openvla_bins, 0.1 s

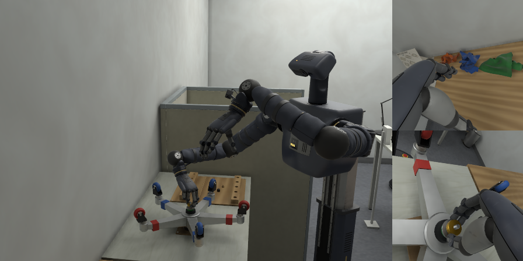R -25 337 1792, 0 97 26, 60 21 -77, 22, tips 14 27 124, 23 63 125, 6 63 125, -10 43 56, -22 42 51. L 73 67 1265, 0 97 26, 90 -11 42, 96, tips 15 12 123, 21 -106 124, 4 -106 125, -13 -107 122, -28 -104 102. Base. Camera 1672, 0 -97 -26

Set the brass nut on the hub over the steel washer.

128 128 128 128 161 137 18 128 128 128 128 128 128 128 128 128 128 128 128 128 128 128 128 128 128 128 128 128 255 128 128 128 128 128 128 128 128 128 128 128 128 128 128 128 128 128 128
